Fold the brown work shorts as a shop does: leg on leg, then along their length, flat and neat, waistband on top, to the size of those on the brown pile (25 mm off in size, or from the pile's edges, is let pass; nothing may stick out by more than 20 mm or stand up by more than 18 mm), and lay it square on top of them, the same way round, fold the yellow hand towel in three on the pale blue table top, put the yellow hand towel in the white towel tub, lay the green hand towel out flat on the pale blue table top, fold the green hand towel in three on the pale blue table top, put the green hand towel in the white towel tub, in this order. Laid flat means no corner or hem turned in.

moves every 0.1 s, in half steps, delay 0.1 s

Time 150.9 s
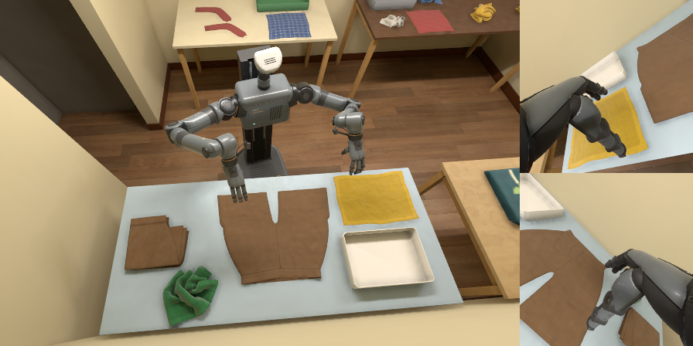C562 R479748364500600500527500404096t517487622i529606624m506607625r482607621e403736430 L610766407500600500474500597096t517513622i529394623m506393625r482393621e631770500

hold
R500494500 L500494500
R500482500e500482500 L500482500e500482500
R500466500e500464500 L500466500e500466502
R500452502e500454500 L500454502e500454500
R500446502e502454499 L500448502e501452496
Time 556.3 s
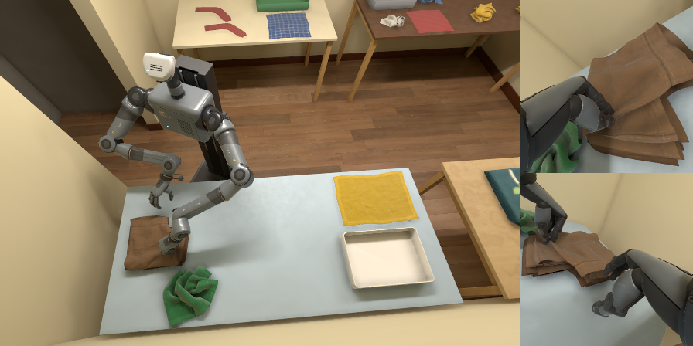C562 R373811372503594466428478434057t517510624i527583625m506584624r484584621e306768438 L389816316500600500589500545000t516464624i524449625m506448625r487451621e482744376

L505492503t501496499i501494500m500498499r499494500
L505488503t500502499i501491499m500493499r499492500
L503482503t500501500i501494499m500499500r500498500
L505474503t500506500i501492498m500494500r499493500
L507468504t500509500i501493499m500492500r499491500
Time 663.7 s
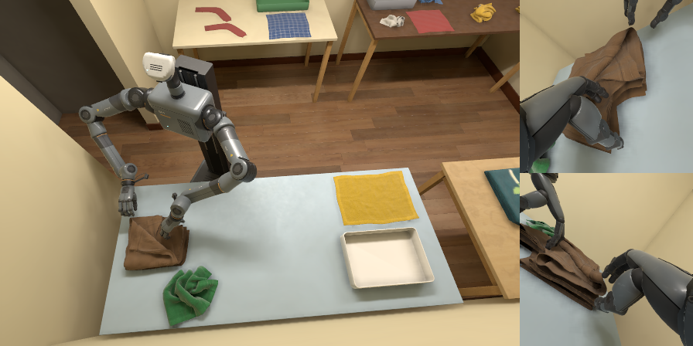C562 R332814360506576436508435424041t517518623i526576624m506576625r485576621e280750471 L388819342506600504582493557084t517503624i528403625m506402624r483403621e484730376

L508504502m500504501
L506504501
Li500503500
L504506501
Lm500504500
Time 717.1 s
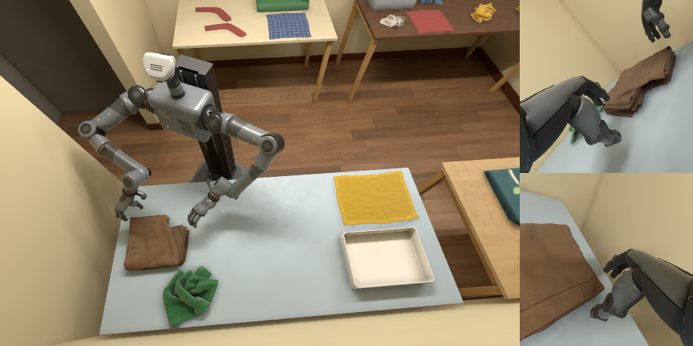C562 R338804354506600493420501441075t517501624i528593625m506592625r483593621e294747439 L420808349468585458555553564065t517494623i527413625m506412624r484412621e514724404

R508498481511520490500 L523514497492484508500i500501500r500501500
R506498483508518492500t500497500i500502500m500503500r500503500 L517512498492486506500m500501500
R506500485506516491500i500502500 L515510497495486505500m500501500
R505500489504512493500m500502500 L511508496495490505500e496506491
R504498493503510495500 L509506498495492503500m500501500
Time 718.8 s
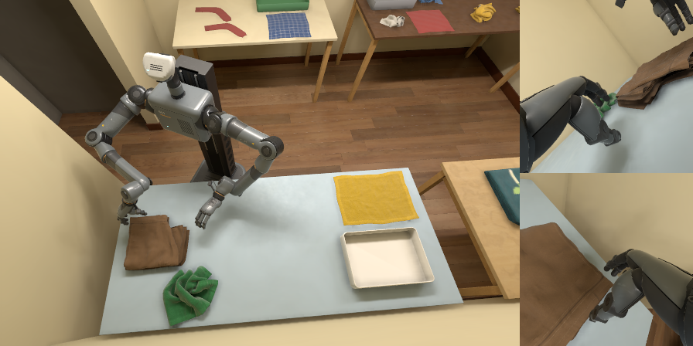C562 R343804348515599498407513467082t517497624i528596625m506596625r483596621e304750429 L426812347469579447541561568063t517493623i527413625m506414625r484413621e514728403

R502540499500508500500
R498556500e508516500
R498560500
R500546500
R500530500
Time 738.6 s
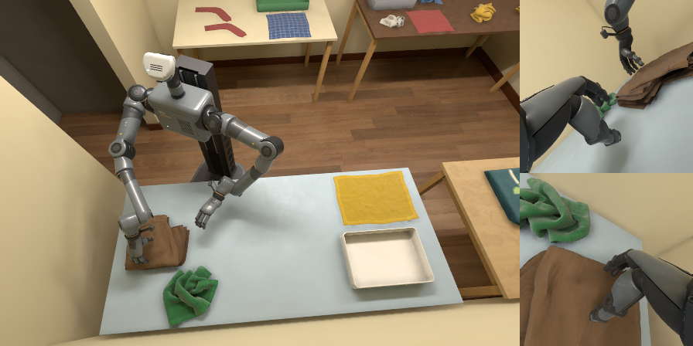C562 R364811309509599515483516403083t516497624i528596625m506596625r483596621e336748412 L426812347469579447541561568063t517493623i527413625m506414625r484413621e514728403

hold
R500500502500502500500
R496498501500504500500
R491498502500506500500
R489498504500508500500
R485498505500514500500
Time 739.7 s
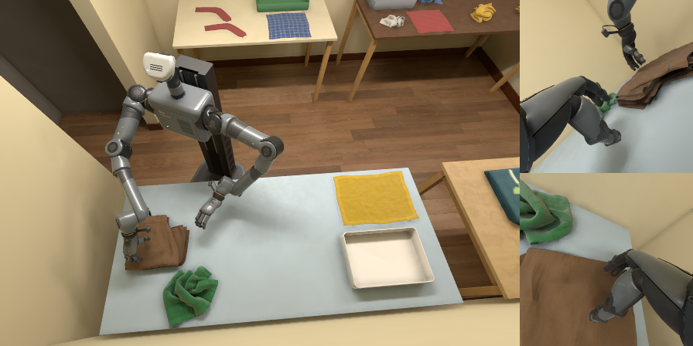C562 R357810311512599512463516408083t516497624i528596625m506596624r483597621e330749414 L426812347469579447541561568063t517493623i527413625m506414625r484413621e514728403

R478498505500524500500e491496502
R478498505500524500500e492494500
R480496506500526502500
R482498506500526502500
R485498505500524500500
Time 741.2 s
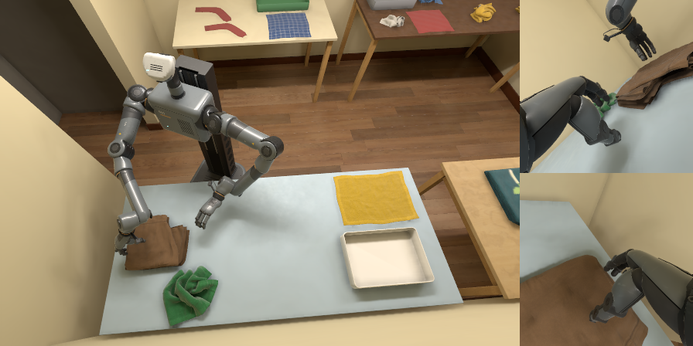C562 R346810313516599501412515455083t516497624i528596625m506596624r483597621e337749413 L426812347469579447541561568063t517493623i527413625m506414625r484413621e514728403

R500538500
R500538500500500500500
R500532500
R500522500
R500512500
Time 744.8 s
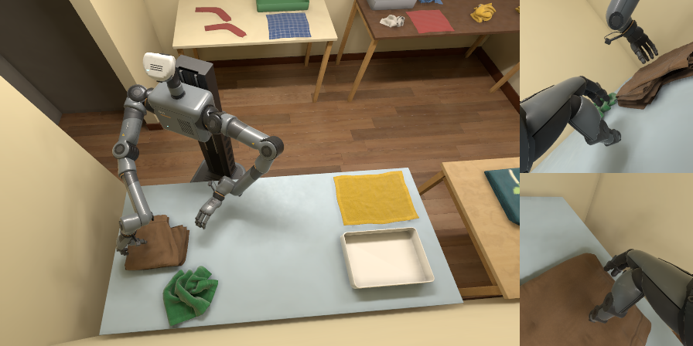C562 R347811313516599501411515458083t517497624i528596625m506596624r483596622e339750412 L426812347469579447541561568063t517493623i527413625m506414625r484413621e514728403

hold
hold
R499496504500498502500 L498498501500498500500
R500488510499496506500t500502500i500499500m500499500r500499499 L494494501
R499478520498492510500t500505501m500498500 L487486501502496499500
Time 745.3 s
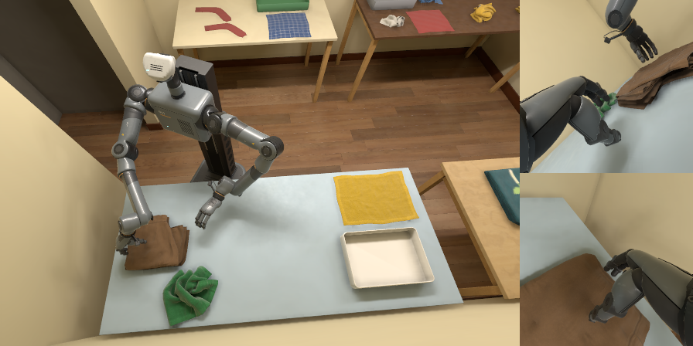C562 R347810314516599501411515457083t517497624i528596625m506596624r483596621e337750413 L426812347469579447540561568063t517493623i527413625m506414625r484413621e514728402

R499470531497488512500t500502500 L483480502505492497500t500499500i500501500m500501500r500501500
R496460542494482515500t500504500i500499500r500498500e423496523 L479474503507490497500
R496452552493478521500t500511501i500494501m500497501r500497500e419492529 L472470504509488498500
R496452561493476523500t500501500i500496500m500497500e425490530 L470466505509488498500
R495456565493474521500t500506500i500497500m500497500r500497500e425488538 L468464505507488497500t500499500i500501500r500501500
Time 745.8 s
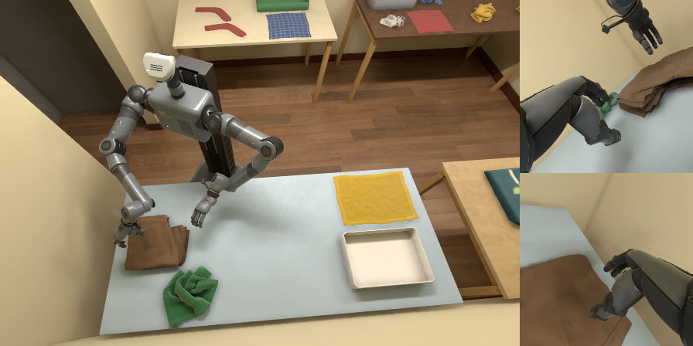C562 R346800324501600497418499443070t517506624i528592626m506593625r483593621e317749420 L421805348475583450535556575062t517492623i527414625m506414625r484414621e513727401

R490462568492470517500t500497499i500502499 L469464503509486498500
R486466571491466510500t500499499i500498499m500497500r500497500 L467464503509486496500t500499500
R479468571492466506500t500505500i500496500m500497500 L466466504509488496500m500501500
R476470570493468504500t500501500i500499500m500498500r500497500 L468466505509488498500t500499500i500501500r500501500
R479478557493474503500t500502500i500498500 L477472503507490497500e483516484
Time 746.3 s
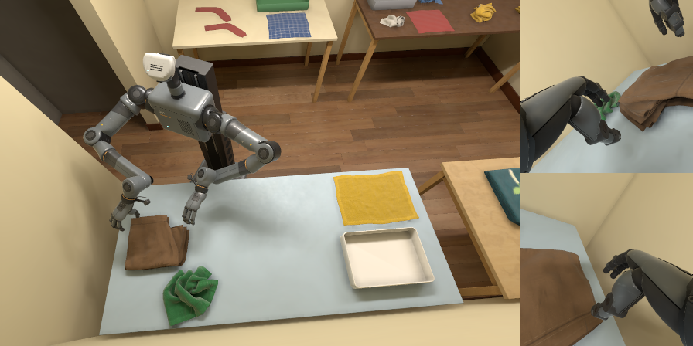C562 R342789343491599486438484423065t517508624i527588625m506589625r484589621e295747437 L412796349483588455528548583060t517492623i527415625m506415625r484415621e509728396

R485486540495480503500t499498500m500499500e460482548 L483482502505492497500e496528491
R487488530497484503500 L478488505e498560500
R487488530497484503500t500499500m500499500 L478488505502498499500e505596515
R481488539495482503500i500499500r500498500 L487482501504492499500m500501500e501620529
R470484559493476503500t500506500i500496500m500498500 L486472499506486499500e483620521
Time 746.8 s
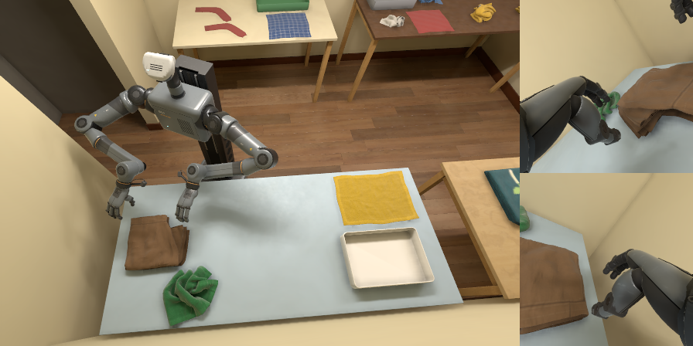C562 R337785353491597479454478414065t517507624i527587625m506588625r484587621e285742450 L407791351488590459524543587059t517491623i527416625m506415625r484415621e508748398

R461480573491470504500t500502500i500498500m500497500r500498500 L477464501507486497500e461588493
R456484576488468506500t500507500i500496500 L470464503507486497500
R457488570491470504500t500499500i500499500m500499500r500499500 L470468503507488497500
R464492557493476503500t500502500i500498500m500499500r500499500 L477474501505490497500
R476496542495482503500t500498500i500501500m500499500r500499500 L484480500505494497500
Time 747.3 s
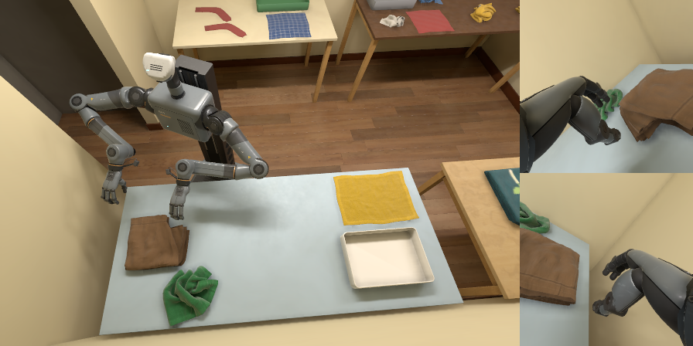C562 R326781372494595469480468407057t517511624i527583625m506585625r484585621e277731482 L401783351494593464514536592059t517491623i527416625m506416625r484415621e497763392

R485500527498488501500 L489488502502496499500
R488500516500492502500m500499500 L494494501
R494500507500496500500 L498498500500498500500
hold
hold
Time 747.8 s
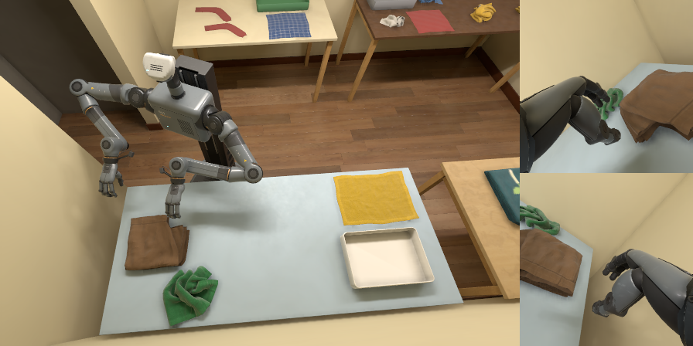C562 R323781377496594466489466407058t517510624i527584625m506584625r484584621e278726490 L399781352496594466511534593059t517491623i527416625m506416625r484415621e493764390

hold
B500500502
B500500505
B500500511
B500500517
B500500522
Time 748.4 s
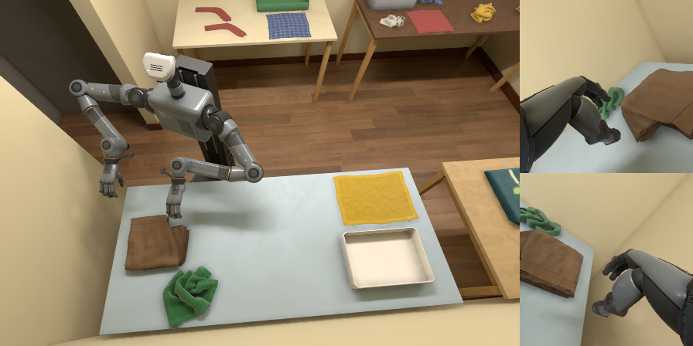C562 R325781375497594466490466406058t517510624i527584625m506584625r484584621e278726486 L402781351497594466509534593059t517491623i527416625m506416625r484415621e496764392

B500500526
B500500530
B500500534
R502500499 L502500500 B500500538
B500500543
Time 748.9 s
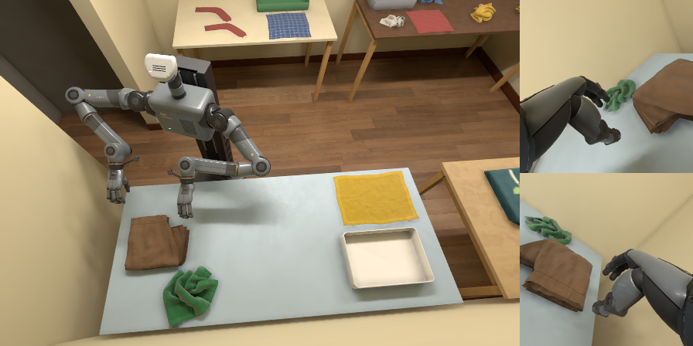C562 R338781367500594466501466406058t517510624i527584625m506584625r484584621e278726470 L416781351501594466499534594059t517491623i527416625m506416625r484415621e506764403

B500500547
B500500551
B500500555
B500500559
B500500562
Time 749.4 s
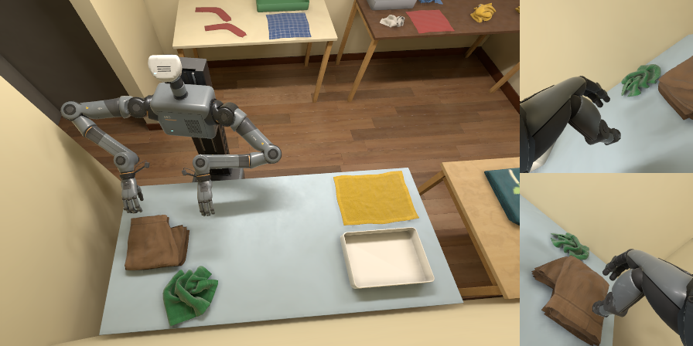C562 R361781355507594467519466408058t517510624i527584625m506584625r484584621e283727444 L441781355507594466481534592059t517491623i527416625m506416625r484415621e519764424

L502500500 B500500566
B500500569
R502498500 B500500572
B500500574
B500500577
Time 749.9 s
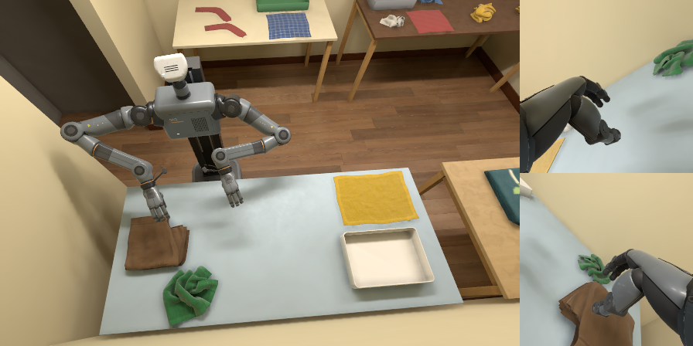C562 R396780347515594470542466416058t517510624i527584625m506584625r484584621e297727413 L473781368516594469458534584059t517491623i527416625m506416625r484415621e531764455

B500500579
B500500582
B500500583
B500500585
B500500586
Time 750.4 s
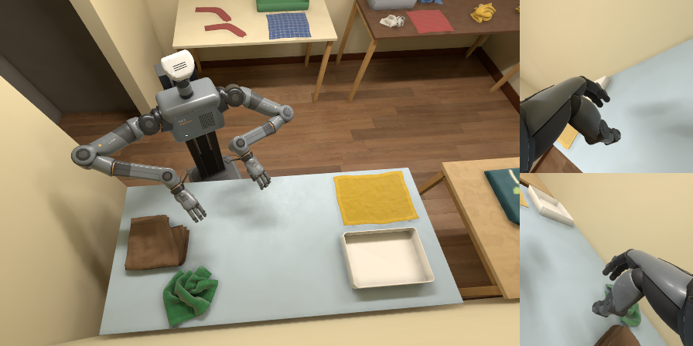C562 R437780349523594476565466432058t517510624i527584625m506584625r484584621e324727382 L504781392524594475435534568059t517491623i527416625m506416625r484415621e533764493

L500498502 B500500587
B500500587
B500500587
B500500588
L500500500 B500500588
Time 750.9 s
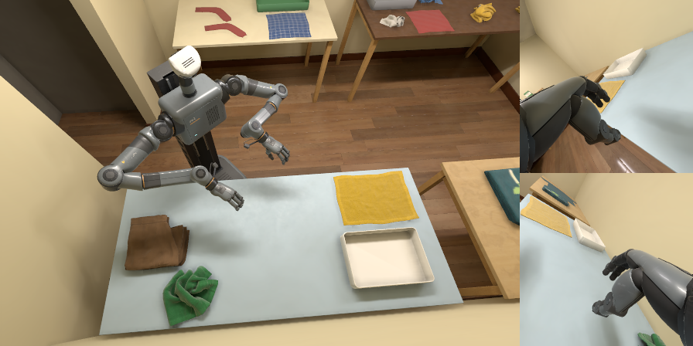C562 R478780365530594484584466457058t517510624i527584625m506584625r484584621e360727360 L528781427531594484417534543059t517491623i527416625m506416625r484415621e523763533

B500500587
B500500586
B500500585
B500500584
B500500582
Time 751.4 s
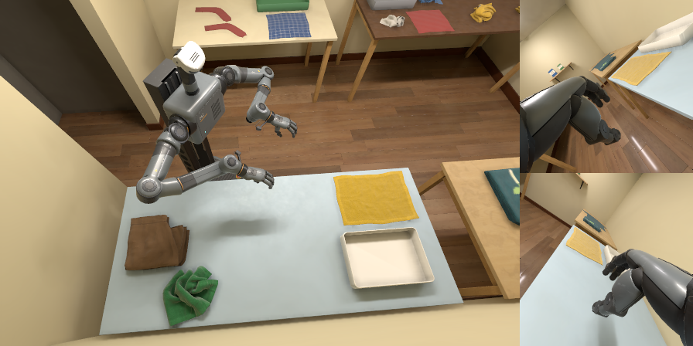C562 R512780394533594495593466486058t517510624i527584625m506584625r484584621e402727350 L539781468534594495407534514059t517491623i527416625m506416625r484415621e501763566

B500500580
B500500578
B500500575
B500500573
B500500570
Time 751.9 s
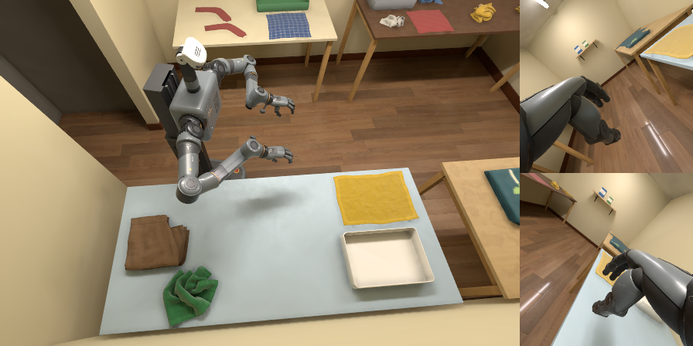C562 R533780427533594505593466514058t517510624i527584625m506584625r484584621e440727354 L537781507534594505407534486059t517491623i527416625m506416625r484415621e472764589

B500500567
B500500563
B500500560
B500500556
B500500553
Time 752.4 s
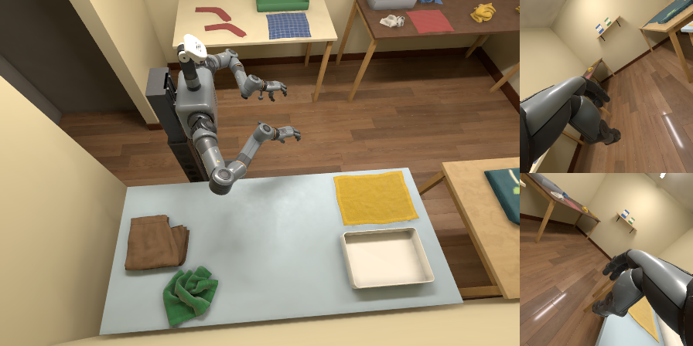C562 R543780459531594513587466536058t517510624i527584625m506584625r484584621e470727365 L527781538532594513413534464059t517491623i527416625m506416625r484415621e445764601

L500500498 B500500548
R499500498 B500500544
B500500540
B500500536
B500500532
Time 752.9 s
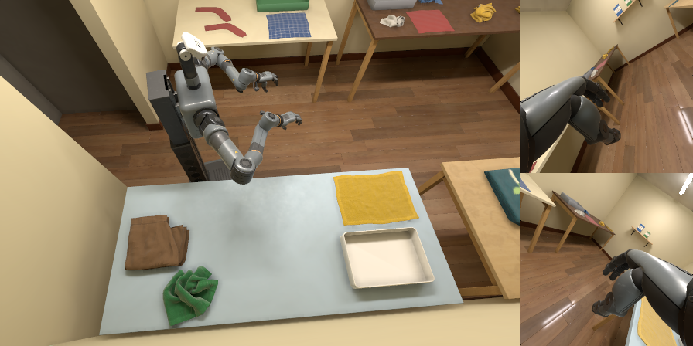C562 R544780482529594518580466550058t517510624i527584625m506584625r484584621e488726376 L516781557529594519421534450059t517491623i527416625m506416625r484415621e425764605

B500500527
B500500522
R500500498 B500500517
L500500498 B500500512
R500500498 B500500507
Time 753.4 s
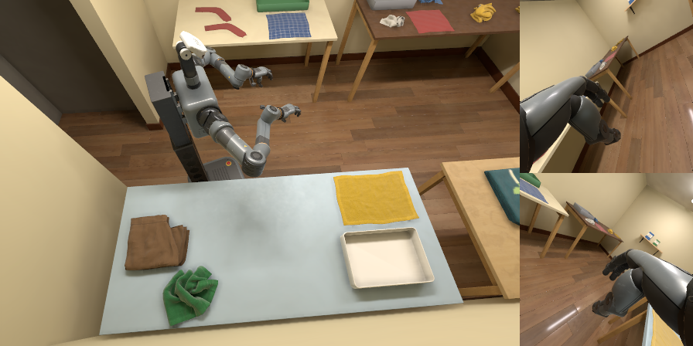C562 R544781494527594520575466557058t517510624i527584625m506584625r484584621e496726383 L509781566527594521426534443059t517491623i527416625m506416625r484415621e416764606

hold
B504500500
B512500500
L504500501 B521500499
B530500499
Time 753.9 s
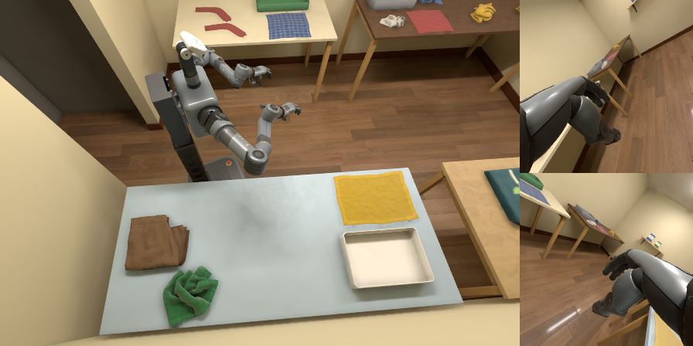C562 R546780496527594521574466558058t517510624i527584625m506584625r484584621e501726385 L511780568527594522426535442059t517491623i527416625m506416625r484415621e420764608

B537500499
B544500499
B551500498
B557500498
B561500498
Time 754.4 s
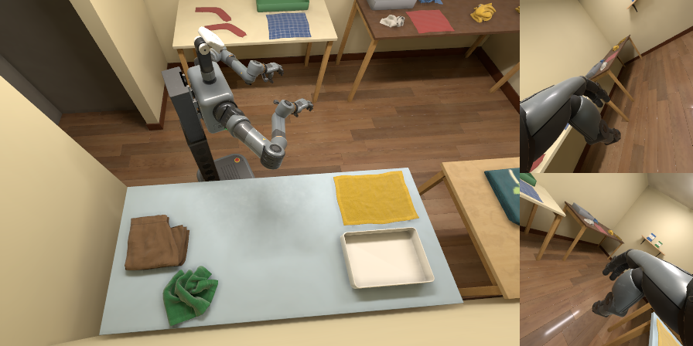C562 R568780505527594521574466557058t517510624i527584625m506584625r484584621e523726394 L533780577527594521426535442059t517491623i527416625m506416625r484415621e443764618

B565500498
B568500498
B569500498
B570500499
B570500499
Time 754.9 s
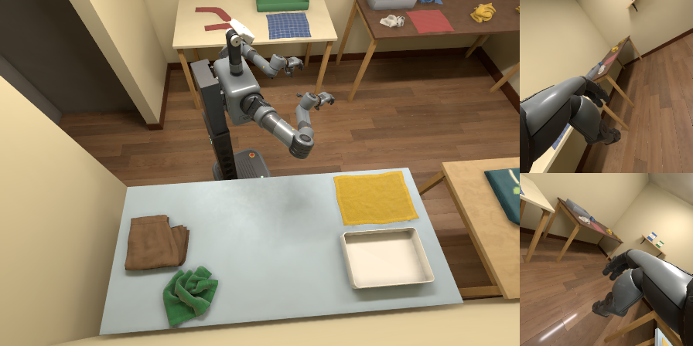C562 R602780518527594520575466557058t517510624i527584625m506584625r484584621e557726408 L568781590527594521426534443059t517491623i527416625m506416625r484415621e478764632

B568500499
B565500498
B561500498
B556500498
B550500499
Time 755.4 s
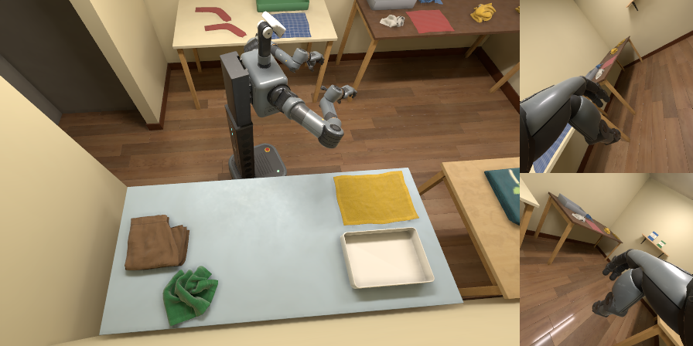C562 R636781531527594520575466557058t517510624i527584625m506584625r484584621e589726421 L602781603527594521425534443059t517491623i527416625m506416625r484415621e511764645

B544500499
B537500499
B529500500
B521500500
B512500500
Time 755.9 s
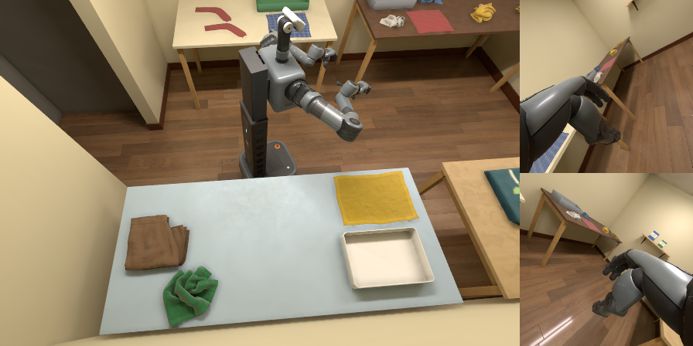C562 R655781539527594520575466556058t517510624i527584625m506584625r484584621e606726428 L621781611527594521425534443059t517491623i527416625m506416625r484415621e529764652

B504500499
B501500495
B503500487
B506500476
R504502499 L504502499 B508500466
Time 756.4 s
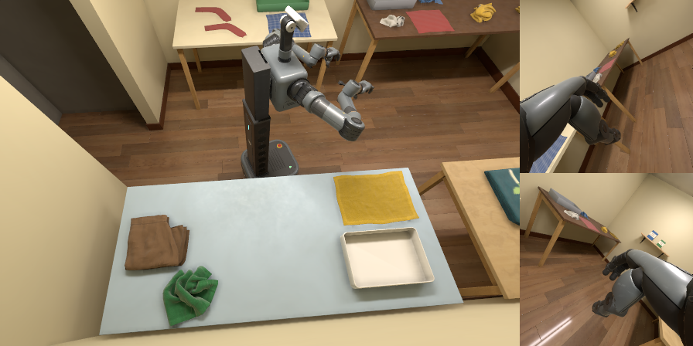C562 R657780536528594520577466555058t517510624i527584625m506584625r484584621e604726425 L625780609528594520424535445059t517491623i527416625m506416625r484415621e536764652

R505502497 B510500458
B511500452
L500498498 B513499445
L500500498 B515499438
R500502498500502500500 B516499433
